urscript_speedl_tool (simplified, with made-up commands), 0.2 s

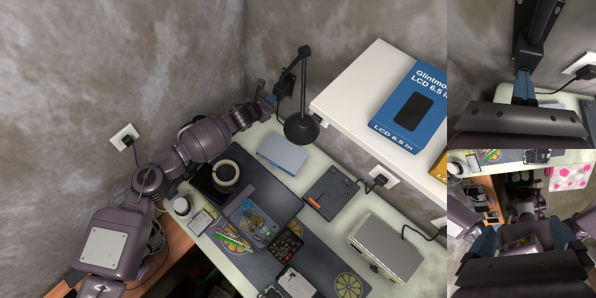R -46 604 -87, 0 100 0, 75 0 -66, 94. L 109 920 603, 64 42 65, 71 0 -70, 0. Camera 1125, -6 91 41, 100 7 0

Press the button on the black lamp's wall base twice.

right: speedl(in_tool([0.000, 0.000, 0.000, 0.00, 0.00, 0.00]), a=5)
right: rq_move(0)
left: speedl(in_tool([-0.005, -0.002, -0.011, 0.00, 0.00, 0.00]), a=5)
left: rq_move(255)
